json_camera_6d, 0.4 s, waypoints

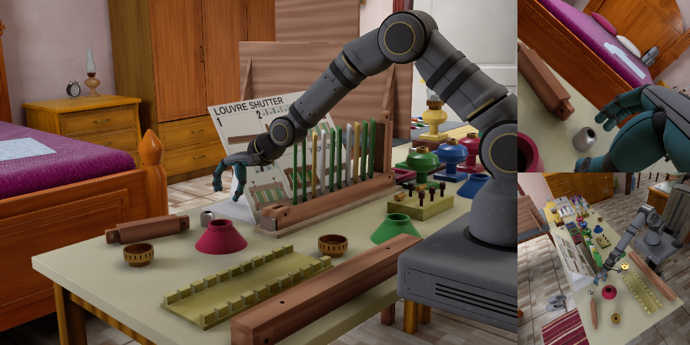R -71 43 1339, -26 91 32, -72 -40 57, 42, tips 13 12 104, 20 66 106, 5 67 105. Base. Camera 479, -3 -97 -25
{"arm": {"position": [-0.071, 0.043, 1.339], "rotation": [-0.643, 0.081, -0.762, -0.721, -0.399, 0.566], "gripper": 0.042, "thumb": [0.013, 0.012, 0.104], "index": [0.020, 0.066, 0.106], "middle": [0.005, 0.067, 0.105]}, "base": [0.000, 0.000, 0.000]}

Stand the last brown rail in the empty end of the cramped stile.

{"arm": {"position": [-0.156, 0.055, 1.356], "rotation": [-0.679, -0.387, -0.624, -0.544, -0.306, 0.781], "gripper": 0.042, "thumb": [0.013, 0.011, 0.104], "index": [0.020, 0.067, 0.106], "middle": [0.005, 0.067, 0.105]}, "base": [0.000, 0.000, 0.000]}
